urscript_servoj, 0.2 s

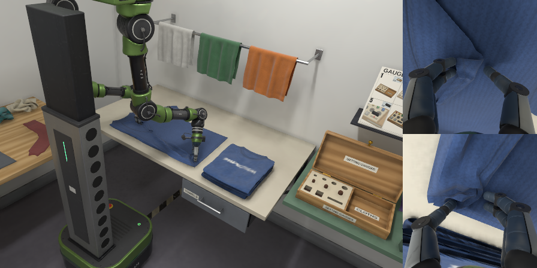R joints 24 -2 78 -33 -100 -54, 343 -399 826, 0 0 -100, 85 53 0, 50, tips 0 -34 146, 12 33 146, -12 33 147. L joints -25 -4 80 -27 -44 -136, 457 85 826, -1 0 -100, 100 9 -1, 50, tips 0 34 145, 12 -33 147, -12 -33 147. Torso joints 801. Base. Camera -868 -1091 1854, 74 41 -53, 53 -85 8
servoj([0.4114, -0.0274, 1.3572, -0.5693, -1.7395, -0.9498]) # right
rq_move(155) # right
set_thumb([0.000, -0.034, 0.146]) # right
set_index([0.012, 0.033, 0.146]) # right
set_middle([-0.012, 0.033, 0.147]) # right
servoj([-0.4308, -0.0641, 1.3981, -0.4702, -0.7656, -2.3744]) # left
rq_move(153) # left
set_thumb([0.000, 0.034, 0.145]) # left
set_index([0.012, -0.033, 0.147]) # left
set_middle([-0.012, -0.033, 0.147]) # left
set_torso([0.801])
set_base([0.000, 0.000, 0.0000])

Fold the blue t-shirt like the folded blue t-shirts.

servoj([0.4049, -0.0013, 1.3301, -0.5798, -1.7243, -0.9730]) # right
rq_move(154) # right
servoj([-0.4148, -0.0229, 1.3531, -0.4614, -0.7548, -2.3924]) # left
set_index([0.012, -0.034, 0.147]) # left
